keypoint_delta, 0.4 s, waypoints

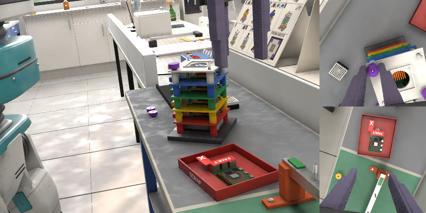R 118 130 631, 0 100 0, 92 0 38, 64. L 130 185 964, 0 100 0, -55 0 -84, 25. Base. Camera 379, -3 30 95, 99 11 0

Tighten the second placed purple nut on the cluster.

R499500501501501498501501499 L500499500495500490506500509 B500500500
